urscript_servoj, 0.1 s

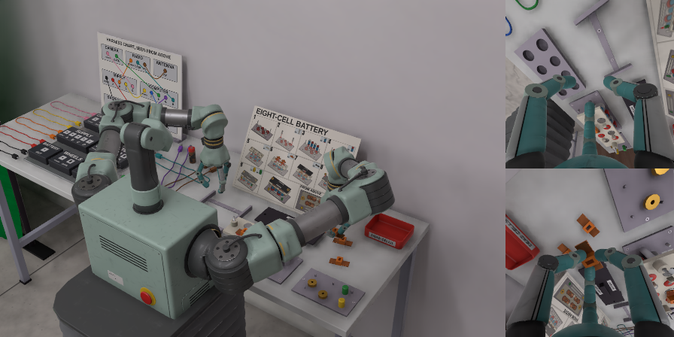R joints 105 30 -119 87 -99 83 85, 559 -192 110, 1 0 -100, -53 85 0, 19, tips 0 -15 146, 15 9 146, -17 10 146. L joints 97 41 -98 98 -118 103 24, 516 222 140, 0 0 -100, 100 0 0, 49, tips 0 32 147, 28 -16 146, -28 -16 146. Torso joints 344. Base. Camera -717 -860 1263, 67 51 -55, 59 -81 -3
servoj([1.8239, 0.5287, -2.0703, 1.5106, -1.7361, 1.4400, 1.4779]) # right
rq_move(222) # right
set_thumb([0.000, -0.015, 0.146]) # right
set_index([0.015, 0.009, 0.146]) # right
set_middle([-0.017, 0.010, 0.146]) # right
servoj([1.6875, 0.7233, -1.7127, 1.7141, -2.0580, 1.8034, 0.4133]) # left
rq_move(168) # left
set_thumb([0.000, 0.032, 0.147]) # left
set_index([0.028, -0.016, 0.146]) # left
set_middle([-0.028, -0.016, 0.146]) # left
set_torso([0.344])
set_base([0.000, 0.000, 0.0000])

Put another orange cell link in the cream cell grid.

servoj([1.8693, 0.4898, -2.0313, 1.6781, -1.7484, 1.4660, 1.6863]) # right
rq_move(248) # right
set_thumb([0.000, -0.010, 0.143]) # right
set_index([0.011, 0.006, 0.144]) # right
set_middle([-0.012, 0.005, 0.143]) # right
rq_move(167) # left
set_index([0.028, -0.016, 0.147]) # left
set_middle([-0.028, -0.017, 0.147]) # left
set_base([0.000, 0.000, -0.0002])
